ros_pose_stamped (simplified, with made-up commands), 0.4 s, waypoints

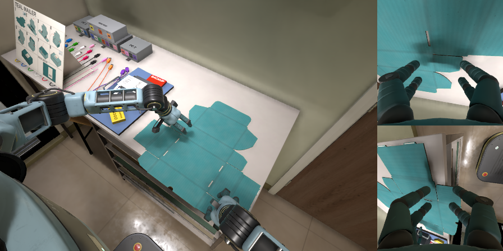R 401 -138 913, 33 29 -90, -94 4 -33, 40, tips 19 -25 131, 19 31 132, -19 26 131, -19 -26 131. L 573 178 916, 40 -15 -91, 1 99 -16, 74, tips 19 44 131, 19 -46 131, -19 -45 131, -19 46 131. Base. Camera 177 -160 1591, 49 36 -80, 62 -78 3
right_pose: {position: {x: 0.4015, y: -0.1382, z: 0.9130}, orientation: {x: -0.692, y: 0.686, z: -0.017, w: 0.225}}
right_gripper: {position: 0.0400}
right_thumb: {thumb_x: 0.0186, thumb_y: -0.0252, thumb_z: 0.1308}
right_index: {index_x: 0.0186, index_y: 0.0309, index_z: 0.1316}
right_middle: {middle_x: -0.0186, middle_y: 0.0256, middle_z: 0.1308}
right_ring: {ring_x: -0.0186, ring_y: -0.0256, ring_z: 0.1308}
left_pose: {position: {x: 0.5727, y: 0.1783, z: 0.9164}, orientation: {x: -0.011, y: 0.976, z: -0.079, w: 0.203}}
left_gripper: {position: 0.0736}
left_thumb: {thumb_x: 0.0189, thumb_y: 0.0443, thumb_z: 0.1312}
left_index: {index_x: 0.0186, index_y: -0.0455, index_z: 0.1308}
left_middle: {middle_x: -0.0186, middle_y: -0.0453, middle_z: 0.1310}
left_ring: {ring_x: -0.0186, ring_y: 0.0455, ring_z: 0.1312}
base: {forward: 0.0000, left: 0.0000, turn_left: 0.000}

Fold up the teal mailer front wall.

right_pose: {position: {x: 0.3667, y: -0.0584, z: 0.9122}, orientation: {x: -0.701, y: 0.670, z: -0.128, w: 0.209}}
right_gripper: {position: 0.0353}
right_thumb: {thumb_x: 0.0186, thumb_y: -0.0254, thumb_z: 0.1308}
right_index: {index_x: 0.0186, index_y: 0.0263, index_z: 0.1306}
right_middle: {middle_x: -0.0186, middle_y: 0.0252, middle_z: 0.1316}
right_ring: {ring_x: -0.0186, ring_y: -0.0252, ring_z: 0.1316}
left_pose: {position: {x: 0.5347, y: 0.1096, z: 0.8944}, orientation: {x: -0.032, y: 0.999, z: -0.001, w: 0.010}}
left_gripper: {position: 0.0750}
left_thumb: {thumb_x: 0.0190, thumb_y: 0.0447, thumb_z: 0.1312}
left_index: {index_x: 0.0186, index_y: -0.0459, index_z: 0.1308}
left_middle: {middle_x: -0.0186, middle_y: -0.0457, middle_z: 0.1310}
left_ring: {ring_x: -0.0186, ring_y: 0.0459, ring_z: 0.1311}
base: {forward: 0.0001, left: 0.0000, turn_left: 0.000}
